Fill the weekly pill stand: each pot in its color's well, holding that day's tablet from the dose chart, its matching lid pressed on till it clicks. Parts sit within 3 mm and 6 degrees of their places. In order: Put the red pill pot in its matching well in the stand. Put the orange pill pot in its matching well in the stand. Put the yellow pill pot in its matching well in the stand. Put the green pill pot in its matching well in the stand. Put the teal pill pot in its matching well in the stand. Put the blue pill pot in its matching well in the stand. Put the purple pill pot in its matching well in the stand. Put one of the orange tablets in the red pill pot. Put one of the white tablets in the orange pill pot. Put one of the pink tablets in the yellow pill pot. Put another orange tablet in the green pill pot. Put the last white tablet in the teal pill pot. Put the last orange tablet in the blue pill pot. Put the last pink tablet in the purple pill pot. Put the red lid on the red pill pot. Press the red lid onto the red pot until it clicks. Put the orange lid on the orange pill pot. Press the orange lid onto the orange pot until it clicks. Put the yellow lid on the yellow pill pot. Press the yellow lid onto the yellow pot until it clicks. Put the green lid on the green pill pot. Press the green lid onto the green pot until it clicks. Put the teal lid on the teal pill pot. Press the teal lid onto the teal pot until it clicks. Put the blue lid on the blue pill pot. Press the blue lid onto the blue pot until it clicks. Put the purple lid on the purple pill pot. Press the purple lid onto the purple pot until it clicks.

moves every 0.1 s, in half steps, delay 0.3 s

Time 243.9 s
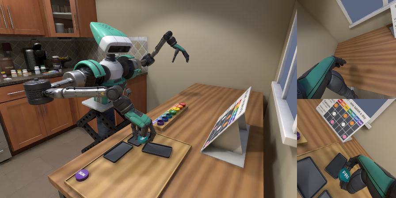C520 R497594398500600500597500477038t515521624i524574625m506574625r490543556l478542551e388548410 L565538584500600500400500501096t515512623i521394624m504394625r487393622l472396602e501541639

R548504595
R548504595
R546508596t500511498m500493498
R545506594t500513498
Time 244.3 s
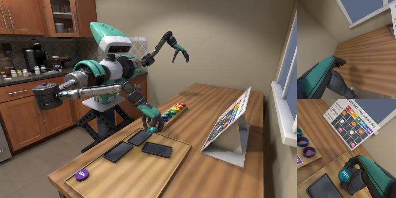C520 R507595418500600500597500477038t515521624i524574625m506574625r490543556l478542551e398552407 L565538584500600500400500501096t515512623i521394624m504394625r487393622l472396602e501541639

R546506596t500514497i499493499m500492498
R546506596t500512498i499494499m500493498e591518514
R545506594t500511498i500495499m501494498e593512520
R544504593t500509498i500496499
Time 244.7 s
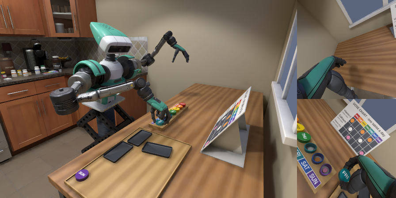C520 R517596439500600500597500477038t515521625i524573625m506574625r490543556l478542551e415557406 L565538584500600500400500501096t515512623i521394624m504394625r487393622l472396602e501541640

R540504586m500495499
R531504568t500510498
R523502547502502499500
R510500524
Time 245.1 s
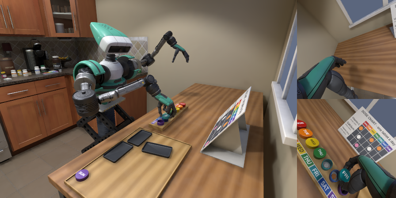C520 R527598460500600500597500477038t515520624i524573625m507574625r490543556l478542551e435561411 L565538584500600500400500501096t515512623i521394624m504394625r487393622l472396602e501541639

hold
R500500500
hold
hold
